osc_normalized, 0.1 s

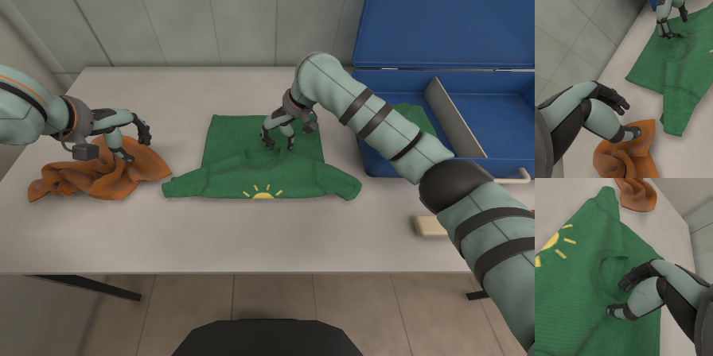R 577 -33 51, -7 -20 -98, 30 93 -21, 34, tips 13 16 105, 17 62 105, 4 63 105. L 488 256 142, 0 0 -100, -94 33 0, 32, tips 13 -17 104, 18 -62 105, 3 -62 105. Base. Head 0 44. Camera 185 1 496, 55 0 -84, 0 -100 0

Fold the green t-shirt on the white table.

[-0.003, -0.003, -0.003, 0.077, -0.021, 0.000, 0.11, 0.000, 0.000, 0.000, 0.000, 0.000, 0.000, 0.000, 0.000, 0.000, 0.000, 0.000, 0.000, 0.000, 0.000, 0.000, 0.20, 0.000, 0.000, 0.000, 0.000, 0.000, 0.000, 0.000, 0.000, 0.000, 0.000, 0.000, 0.000, 0.000, 0.000]
